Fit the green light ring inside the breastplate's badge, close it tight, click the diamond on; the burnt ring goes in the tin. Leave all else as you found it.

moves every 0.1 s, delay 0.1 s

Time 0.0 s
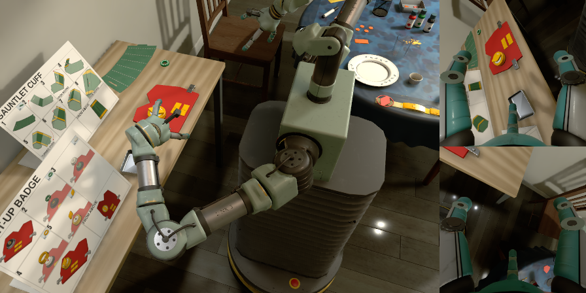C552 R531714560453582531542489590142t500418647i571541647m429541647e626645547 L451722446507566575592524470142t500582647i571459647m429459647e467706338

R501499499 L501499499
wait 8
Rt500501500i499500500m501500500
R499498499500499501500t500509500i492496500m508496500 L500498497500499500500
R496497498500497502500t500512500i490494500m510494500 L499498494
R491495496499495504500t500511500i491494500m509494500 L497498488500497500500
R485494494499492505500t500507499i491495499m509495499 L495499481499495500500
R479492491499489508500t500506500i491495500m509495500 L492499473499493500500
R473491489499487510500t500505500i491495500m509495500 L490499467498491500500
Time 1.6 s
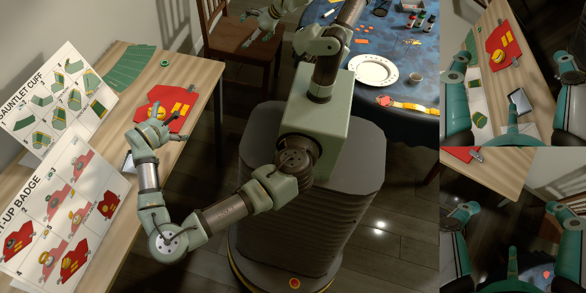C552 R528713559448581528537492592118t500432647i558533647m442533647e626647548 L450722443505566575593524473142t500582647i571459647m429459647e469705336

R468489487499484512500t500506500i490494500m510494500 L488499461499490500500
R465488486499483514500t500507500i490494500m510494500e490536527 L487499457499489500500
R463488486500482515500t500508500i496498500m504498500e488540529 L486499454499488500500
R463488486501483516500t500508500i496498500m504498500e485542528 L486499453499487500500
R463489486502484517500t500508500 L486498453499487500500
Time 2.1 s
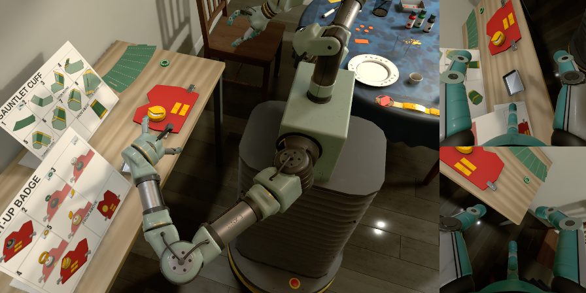C552 R513709554430571513516498599091t500443647i544526647m455526647e624660558 L445722426494568573596523487142t500582647i571459647m429459647e478703323

R462489486503484517500t500499500i494497499m506497499 L486499453500487501500
R462488486503485518500t500511499i481489496m519489496 L486498453500488501500
R462489485504486518500t500503500i496497500m504497500 L486499453501488501500
R464490485504487518500t500502500i506503501m494503501 L487499453501488500500
R466492483506488516500 L489499453501487500500
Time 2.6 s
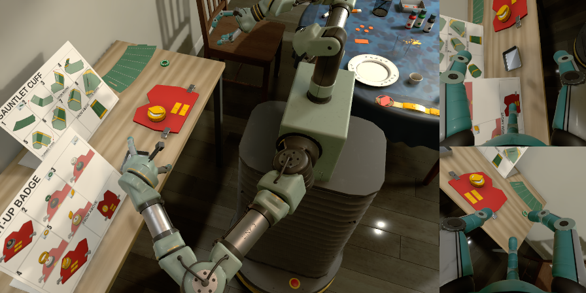C552 R494703546412548495491494599067t500453647i534519646m466519646e612681570 L437722404478568571597524507142t500582647i571459647m429459647e494701308

R470496481508490512500 L493499453500487500500
R475500479510491507500i502501500m498501500 L496498453500487500500
R480506477512493501500 L500499453500488500500
R485511474513494496500 L504499453500488500500
R489515471515494491500 L507499453499488500500
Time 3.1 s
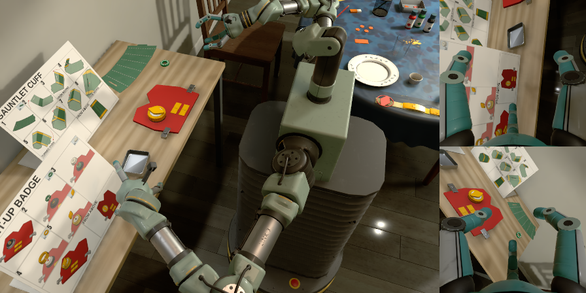C552 R483703539408538488479481596080t500452647i542524647m458524647e599696575 L434722385467567566594523524142t500582647i571459647m429459647e506697301

R492517470517495487500 L510499452499487499500
R494518469517494485500 L511499452499487499500
R494519469517494485500 L511499452499487500500
R494520469517493485500 L511498452499488500500
R494519470517493484500 L511498452500488500500e537489493
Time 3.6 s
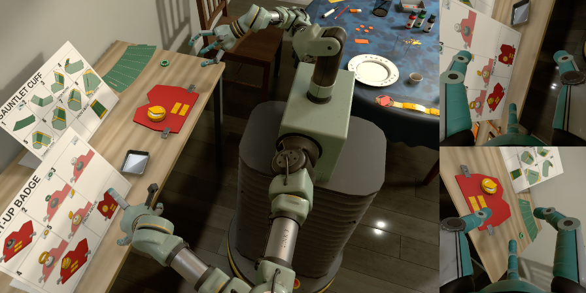C552 R479711526417556491466464587080t500452647i542524647m458524647e572709576 L437722364455568558588523541142t500582647i571459647m429459647e524689294

R494519470517493484500 L511498452500488501500
R494519470516492484500 L511499453501488501500
R494520470515491484500 L511499456501488501500
R494519470514491484500 L510499461501489501500
R495518472513491484500 L508498468501491501500
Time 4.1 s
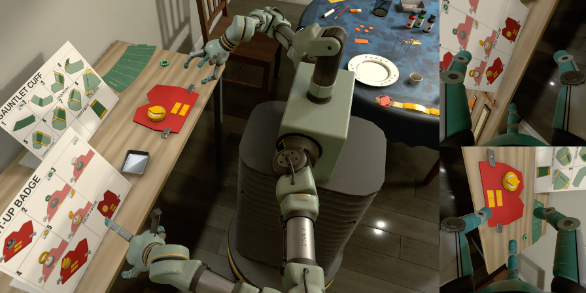C552 R476721512433574498447454571080t500452647i542524647m458524647e547704570 L442722343445567549579523556142t500582647i571459647m429459647e541684292

R495517474512492485500 L507499474500493501500
R496514478510493487500 L505499481500495501500
R497511482507494490500 L504498488
R498508488505495493500 L503498494
R499505492503497495500 L502498498500499500500
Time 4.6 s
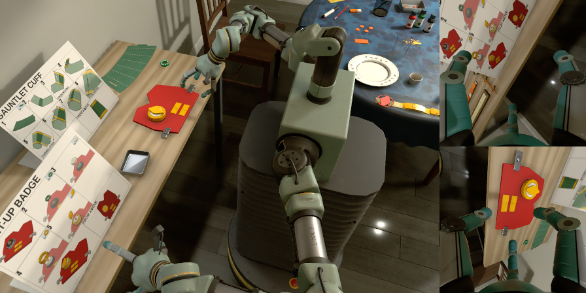C552 R474728501450587505430456556080t500452647i542524647m458524647e529697561 L444722332439566544573524564142t500582647i571459647m429459647e549683292

hold
hold
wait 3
R502498501 L502498501
L503497502
hold
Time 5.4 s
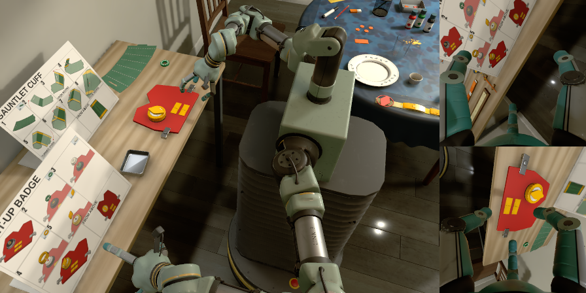C552 R474730499454589506426458553080t500452647i542524647m458524647e526696559 L444722331439566543572524565142t500582647i571459647m429459647e549682292

R502498501
hold
hold
hold
B503501500
B511504500
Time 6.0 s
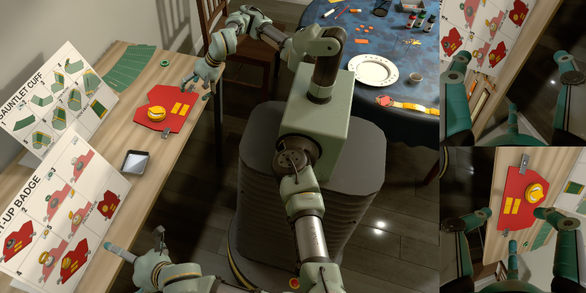C552 R474730499454588506426458553080t500452647i542524647m458524647e526696559 L444722332439566543572524565142t500582647i571459647m429459647e550682292

B523508499
B536513499
B545516498
B550518498
B551518498
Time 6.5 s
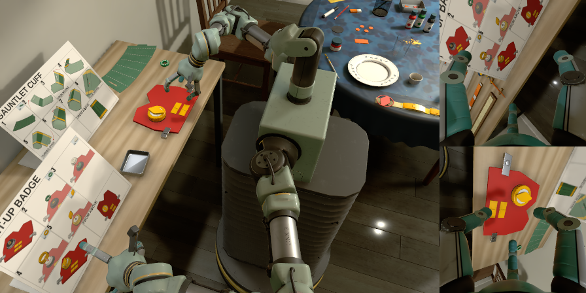C552 R457730499454588506427458553080t500452647i542524647m458524647e511696559 L426722332439566544572524565142t500582647i571459647m429459647e534682291

B548517499
B540514499
B530510499
B517506499
hold
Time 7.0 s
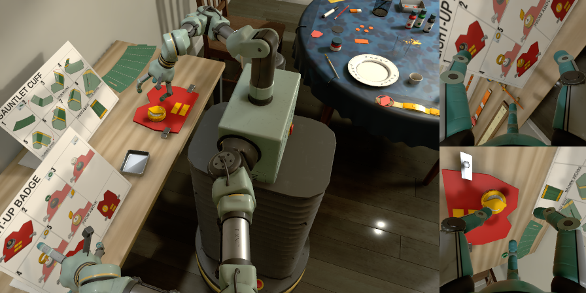C552 R433730499454589507427458554080t500452647i542524647m458524647e487695559 L402722332440566544573524564142t500582647i571459647m429459647e508682291

hold
hold
hold
hold
hold
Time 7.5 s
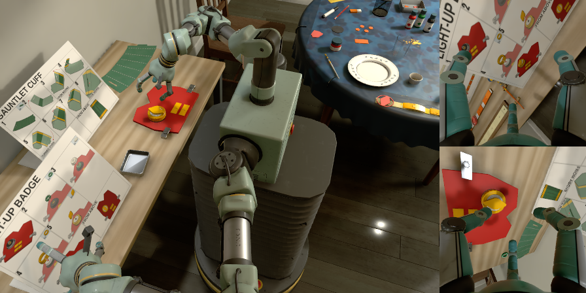C552 R434730499454589507427458554080t500452647i542524647m458524647e486696558 L403722332439566544573524564142t500582647i571459647m429459647e507682291

hold
hold
hold
hold
hold
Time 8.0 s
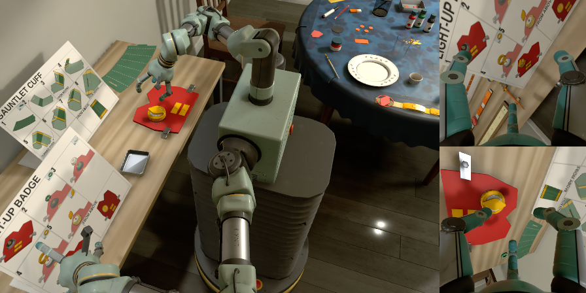C552 R434729499454588507427458554080t500452647i542524647m458524647e486696558 L403722332439566544573524564142t500582647i571459647m429459647e507682291

R501501500500500499500
R501502500499500497500
R501505500499500493500
R501509501498500489500
R500513500498500485500
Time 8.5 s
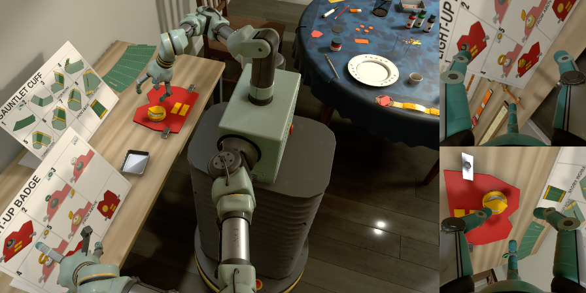C552 R434731499459591506425462554080t500452647i542524647m458524647e486696558 L403722332439566544573524564142t500582647i571459647m429459647e507682291

R500516500497500482500
R500518500497500480500
R500519500496500479500
R500518500497500481500e487507489
R500517500497500484500
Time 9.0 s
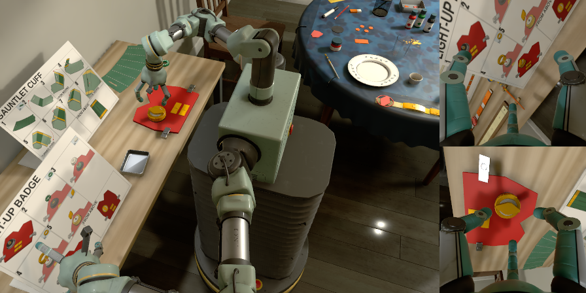C552 R434740499488599502417489555080t500452647i542524647m458524647e481696554 L403722332439566544573524564142t500582647i571459647m429459647e507682291

R500515501498500489500
R501514501499500493500
R501512501500500496500
R501509500
R501506500
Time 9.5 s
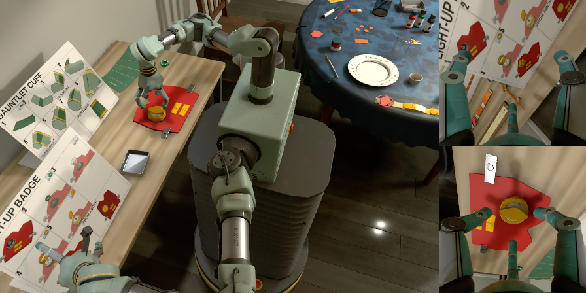C552 R434746499500600500417500555080t500452647i542524647m458524647e479699552 L403722332439566544573524564142t500582647i571459647m429459647e508682291

R501504500
hold
hold
hold
R501501501500502500500
R501504501500504500500
